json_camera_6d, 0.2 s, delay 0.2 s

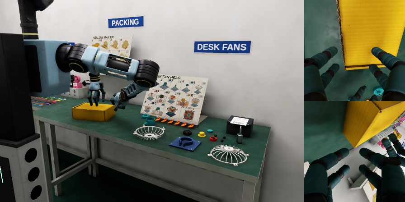R -212 12 1363, -40 25 88, -80 -56 -21, 18, tips 18 -17 131, 19 17 131, -19 17 131, -19 -17 131. L -337 4 1362, 2 95 32, 30 -31 90, 60, tips 18 38 131, 19 -38 131, -19 -38 131, -19 37 131. Base. Camera 455, 0 -97 -24
{"right": {"position": [-0.212, 0.012, 1.363], "rotation": [-0.443, 0.791, -0.421, -0.803, -0.559, -0.206], "gripper": 0.018, "thumb": [0.018, -0.017, 0.131], "index": [0.019, 0.017, 0.131], "middle": [-0.019, 0.017, 0.131], "ring": [-0.019, -0.017, 0.131]}, "left": {"position": [-0.337, 0.004, 1.362], "rotation": [-0.955, -0.076, 0.287, 0.296, -0.310, 0.903], "gripper": 0.060, "thumb": [0.018, 0.038, 0.131], "index": [0.019, -0.038, 0.131], "middle": [-0.019, -0.038, 0.131], "ring": [-0.019, 0.037, 0.131]}, "base": [0.000, 0.000, 0.000]}

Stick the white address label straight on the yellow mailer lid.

{"right": {"position": [-0.214, 0.011, 1.364], "rotation": [-0.444, 0.791, -0.421, -0.803, -0.560, -0.206], "gripper": 0.018, "thumb": [0.018, -0.017, 0.131], "index": [0.019, 0.017, 0.131], "middle": [-0.019, 0.017, 0.131], "ring": [-0.019, -0.017, 0.131]}, "left": {"position": [-0.339, 0.004, 1.362], "rotation": [-0.955, -0.076, 0.287, 0.296, -0.310, 0.903], "gripper": 0.060, "thumb": [0.019, 0.038, 0.131], "index": [0.019, -0.038, 0.131], "middle": [-0.019, -0.038, 0.131], "ring": [-0.019, 0.038, 0.131]}, "base": [0.000, 0.000, 0.000]}
